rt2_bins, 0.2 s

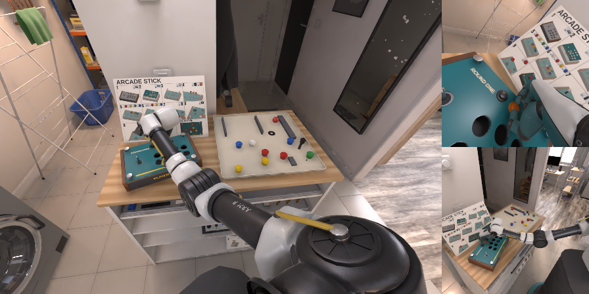R 704 -222 58, 1 -1 -100, 100 0 1, 6, tips 18 32 106, 18 60 107, 6 45 63, -10 43 56, -22 42 51. Base. Head -38 42. Camera 66 -53 611, 57 -46 -68, -61 -79 1

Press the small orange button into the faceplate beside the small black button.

0 128 128 128 128 128 128 235 128 124 129 128 133 129 128 128 128 128 128 128 128 128 128 128 128 128 128 128
